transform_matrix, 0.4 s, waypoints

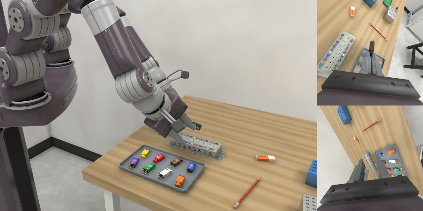R 497 -333 212, 56 36 -74, -63 -40 -67, 36. L 531 -160 150, 51 -47 -72, -35 -88 32, 6. Camera 377 -993 586, 7 91 -40, 100 -8 -1
right matrix: 0.541 -0.627 0.561 0.497 -0.841 -0.401 0.363 -0.333 -0.002 -0.668 -0.744 0.212; gripper: 0.036
left matrix: 0.784 -0.348 0.514 0.531 -0.086 -0.881 -0.465 -0.160 0.615 0.321 -0.721 0.150; gripper: 0.006

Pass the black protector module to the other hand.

right matrix: 0.541 -0.627 0.561 0.497 -0.841 -0.401 0.362 -0.333 -0.002 -0.668 -0.744 0.212
left matrix: 0.585 -0.567 0.579 0.540 -0.508 -0.814 -0.284 -0.136 0.632 -0.128 -0.764 0.148; gripper: 0.000
